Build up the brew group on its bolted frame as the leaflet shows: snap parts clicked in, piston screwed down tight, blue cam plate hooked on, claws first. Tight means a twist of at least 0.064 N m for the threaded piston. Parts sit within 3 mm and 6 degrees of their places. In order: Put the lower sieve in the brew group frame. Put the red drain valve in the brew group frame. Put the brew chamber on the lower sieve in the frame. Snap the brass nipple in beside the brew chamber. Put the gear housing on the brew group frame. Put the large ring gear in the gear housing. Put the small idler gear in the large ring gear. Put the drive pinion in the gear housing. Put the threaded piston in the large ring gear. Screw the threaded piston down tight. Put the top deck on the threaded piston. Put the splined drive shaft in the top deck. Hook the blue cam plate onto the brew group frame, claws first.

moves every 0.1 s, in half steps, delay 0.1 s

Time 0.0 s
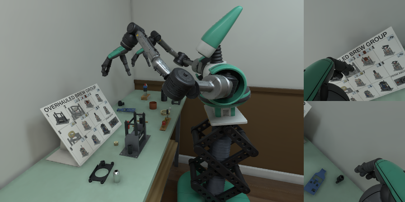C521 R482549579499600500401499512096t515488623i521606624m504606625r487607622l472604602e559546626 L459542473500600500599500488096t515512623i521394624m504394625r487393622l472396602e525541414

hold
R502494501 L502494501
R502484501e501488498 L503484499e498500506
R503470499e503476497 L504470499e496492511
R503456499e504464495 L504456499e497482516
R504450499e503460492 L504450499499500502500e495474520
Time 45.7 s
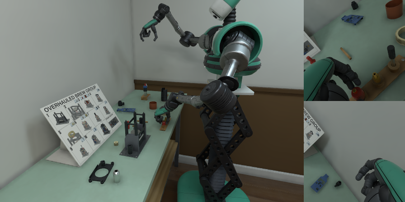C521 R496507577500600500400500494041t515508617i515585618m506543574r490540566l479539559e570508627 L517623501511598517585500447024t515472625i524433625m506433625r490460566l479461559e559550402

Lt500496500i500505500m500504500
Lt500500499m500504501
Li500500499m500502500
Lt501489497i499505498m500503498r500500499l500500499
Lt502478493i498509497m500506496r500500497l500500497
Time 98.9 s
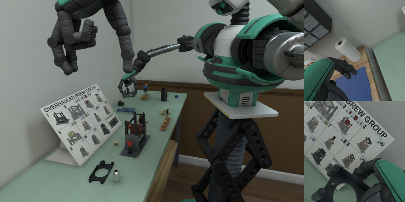C521 R467577505506600493400507505057t515511625i523584625m506584625r490543556l478542551e555514562 L480508323500600500600500491081t515501624i524406626m507405626r490460566l478461559e572507310

R521508385504518506500e421520464
R521508385506518506500
R520506386506518506500
R522508387504516506500
R520510393504516506500e411530420
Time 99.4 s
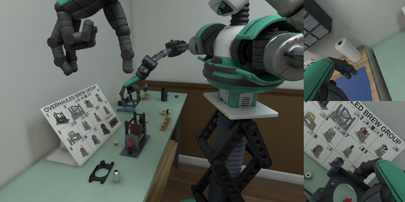C521 R473579477500600497402500521057t515511625i523584626m506584625r490543556l478542551e536520552 L480508323500600500600500491081t515501624i524406626m507405626r490460566l478461559e572508310

R518520407505514504500e424528421
R514534431503510503500
R509532456501506503500
R505520480
R501504496
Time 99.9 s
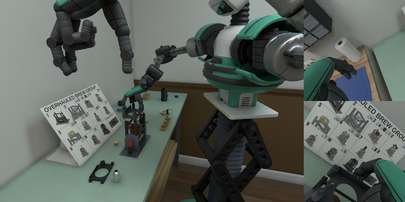C521 R476585459496600500404497529057t515511625i523584626m506584625r490543556l478542551e520527535 L480508323500600500600500491081t515501624i524406626m507405626r490460566l478461559e572508310

hold
hold
R507500498498498499500
R511502498496498501500
R509504499496498501500
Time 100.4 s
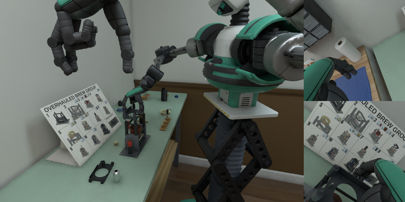C521 R477586458496600499404497529057t515511625i523584626m506584625r490543556l478542551e520528535 L480508323500600500600500491081t515501624i524406626m507405626r490460566l478461559e572508310

R504508499
R502512501
R500514500
R500508500
hold
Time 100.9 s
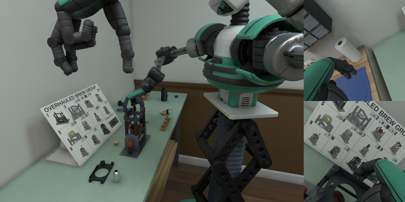C521 R478589458496600497404497528057t515511625i523584626m506584625r490543556l478542551e521529536 L480508323500600500600500491081t515501624i524406626m507405626r490460566l478461559e572508310

hold
hold
R500508500
R500518500
R500524500
R501530503
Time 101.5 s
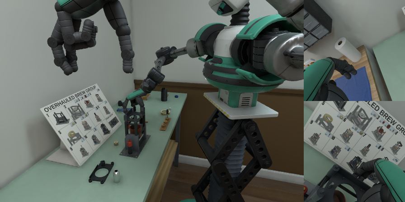C521 R478589458496600497404497528057t515511625i523584626m506584625r490543556l478542551e521530535 L480508323500600500600500491081t515501624i524406626m507405626r490460566l478461559e572508310

R501532503
R501534503
R501536503
hold
hold
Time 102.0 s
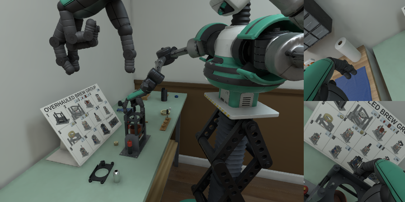C521 R477590458496600496404498529057t514511624i523584625m506584625r490543556l478542551e521530535 L481508323500600500600500491081t515501624i524406626m507405626r490460566l478461559e572508310

R501532503
R501518503
R501504503e498496499
R502498501e496492499
R502492501
R502492501
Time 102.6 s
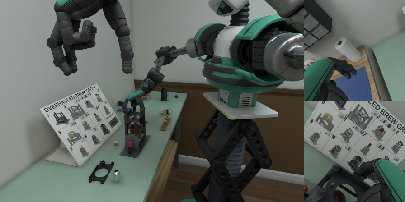C521 R477589458497600497404498529057t515511624i523584626m506584625r490543556l478542551e521529535 L480508323500600500600500491081t515501624i524406626m507405626r490460566l478461559e572508310

hold
Rt501520497i500490499m500489498
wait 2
Rt500510499i499495500m500495499
Rt500501500i499500500m500501500
Rt500499500i500501500
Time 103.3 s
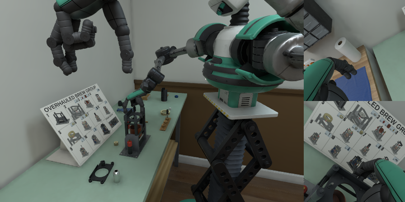C521 R478589458496600497404497529058t515511624i524584626m507584625r490543556l478542551e521529535 L480508324500600500600500491081t515501624i524406626m507405626r490460566l478461559e572508310

Rt500498500i500502500m500502500
Rt500497500i500503500m500503500
Rt500496500i500503500m500503500
Rt500490500i500508500m500508500r500498504l501498502
Rr500499503l500499503
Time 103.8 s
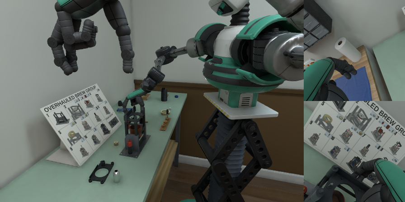C521 R478588458496600497404497528062t515509624i523587626m507587625r490543556l478542551e521529536 L480508323500600500600500491081t515501624i524406626m507405626r490460566l478461559e572508310

R500500500i500504500m499504500r500498507l501498506
Rt500498500r500500504l500500504
Rr500500504l500499502
Rr500500502l500500502
Rr500500502
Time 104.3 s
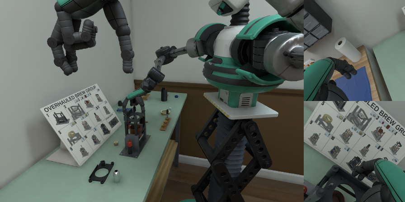C521 R478588458496600497404497528078t515500625i524593626m506593625r490542563l478540557e521529535 L480508323500600500600500491081t515501624i524406626m507405626r490460566l478461559e572508310

hold
Rr500500501l501500501
R499494502r500499501
R500462506500498500500l501500501
R500430517500494500500t500502500i500499500m500497500r500499501l500499501
R504424548503486499500t500507500i500493500m500491500
R505440582506478496500t500511500i500489500m500488500
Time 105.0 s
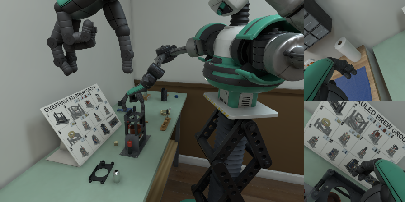C521 R477584459496600497404497528078t515500625i524593626m506593625r490541565l479540559e522526538 L480508323500600500600500491081t515501624i524406626m507405626r490460566l478461559e572508310

R507456606506472494500t500511500i500489500m500488500
R507464615506468496500t500510500i500490500m500488500
R510470616506468496500t500510500i500489500m500488500
R515472615506470496500t500510500i500488500m500488500
R523474612505474498500t500510500i500487500m500490500
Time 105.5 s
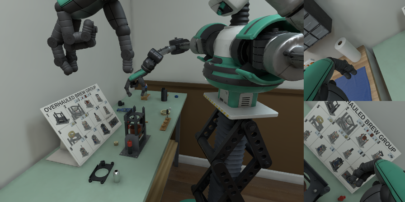C521 R479570484499600502400499503046t515515625i523577626m506574625r490540566l478539559e545516558 L480508324500600500600500491081t515501624i524406626m507405626r490460566l478461559e572508310

R531480612505476498500t500510500i500494500m500495500
R542488610503480497500t500503500m500499500
R549494608501484498500t501511497i499493498m500493498r500500499l501501499e637478507
R556496608500486500500t500502500i500498500m500499500r500500501l501500500
R556498606500488500500t500508498i500495499m500497499r501500500
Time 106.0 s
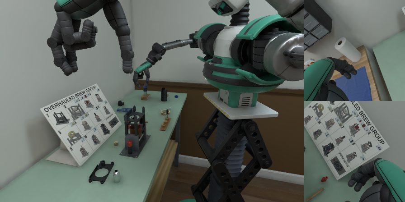C521 R488566512501600506401502484023t515527624i523566625m506565625r490540566l478539559e578508566 L480508323500600500600500491081t515501624i524406626m507405626r490460566l478461559e572508310

R561502606503488499500t501519494i499491497m500493497r500500498l500500498
R559500603503488499500t500501500i500499500m501500500r499500500l500501500
R559498603503488499500t499494502i501504501m500503501r500500501l500500501e588492465
R559502605501488498500i501507502e573504466
R560512601501488498500e562512469
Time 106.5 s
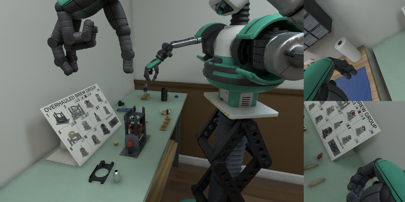C521 R502566539500600507404502474010t516536623i523561625m506561624r490540566l479539559e606503559 L480508323500600500600500491081t515501624i524406626m507405626r490460566l478461559e572508310

R562524596501490498500
R562552572498494499500
R559578548498500499500
R552598520498504499500
R544606501496506499500e513518492
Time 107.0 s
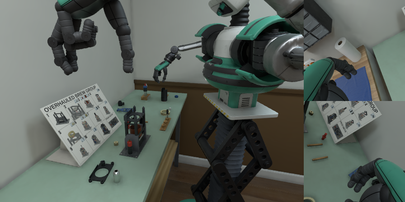C521 R517576559500600506405502468019t515529624i524564625m506564625r490540566l479539560e619506553 L480508324500600500600500491081t515501624i524406626m507405626r490460566l478461559e571508310

R539612490496508501500e508520496
R536612487496508501500
R537612485496508501500e483510511
R536608487496508501500e480512514
R531604490498508499500e483530513
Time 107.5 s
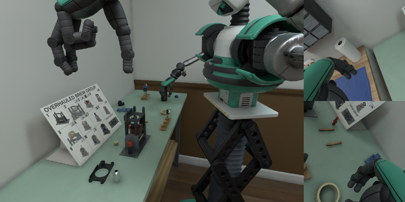C521 R527604558500600501403500474019t515529624i524564625m506564625r490540566l479539560e619511553 L480508323500600500600500491081t515501624i524406626m507405626r490460566l478461559e572508310

R522592493500506500500e487544506 Le499500497
R512560496e490534503
R504522499e496514501
R500502500500500500500e497500501
Re500502500
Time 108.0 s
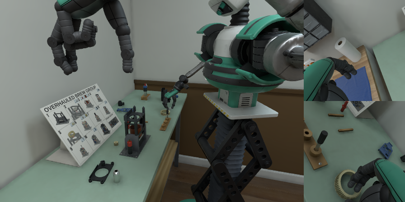C521 R532622556500600500402500478019t515529624i524564625m506564625r490540566l479539560e616518554 L480508324500600500600500491081t515501624i524406626m507405626r490460566l478461559e572507310

hold
hold
R496512499
R494526498
R494532498
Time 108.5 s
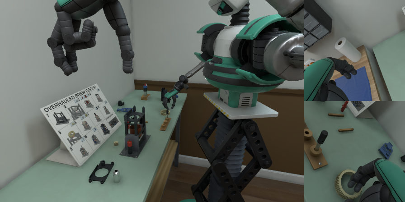C521 R531623556500600500402500478019t515529624i524564625m506564625r490540566l479539560e616518554 L480508323500600500600500491081t515501624i524406626m507405626r490460566l478461559e572508310

R498528499
R500518500
hold
hold
Rt500503500i500498500m500498500
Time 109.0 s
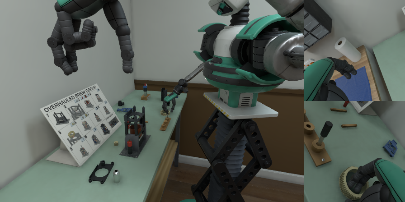C521 R531629556500600500402500478019t515529624i524564625m506564625r490540566l479539560e613522555 L480508324500600500600500491081t515501624i524406626m507405626r490460566l478461559e572508310

Rt500505500i500495500m500496500
Rt500505500
Rt500505500i500495500m500496500
Rt500505500i500495500m500496500
Ri500495500m500496501
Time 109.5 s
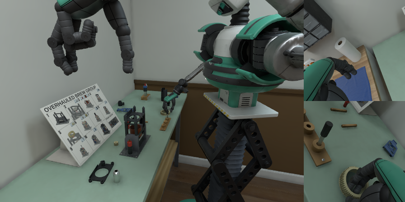C521 R531629556500600500402500478009t515535624i524559625m506559625r490540566l479539560e613522555 L480508324500600500600500491081t515501624i524406626m507405626r490460566l478461559e572508310

Rt500505500i500495500m500496501
Rt500500499i500500499m500495500
Rt501505498i499497499m500498499r500500499l500500499
Rt501512496i499495498m500496497r500500497l500500498
Rt502519493i498491497m500495496l501500497
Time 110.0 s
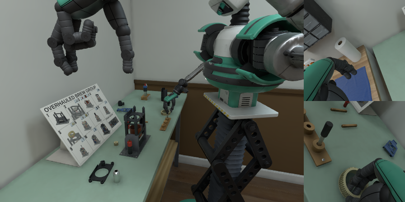C521 R531629556500600500402500478004t515536624i524556625m506555626r490540566l479539559e613522555 L480508323500600500600500491081t515501624i524406626m507405626r490460566l478461559e572508310

Rm500494496r500500497
Ri498491497m499493497r500500497l501501497
Rm499492496
Rr500500497l500500498
Rt502516494r499500497l500500498
hold
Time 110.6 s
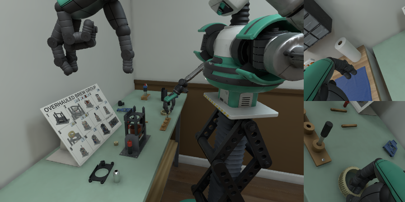C521 R531629556500600500402500478002t515539624i524555626m506556625r491540561l479540555e613522555 L480508323500600500600500491081t515501624i524406626m507405626r490460566l478461559e572508310

Rr500501497l500501498
R497482501
R494452500498502499500
R485424499499504497500r499501498l500501498
R475406500498506495500
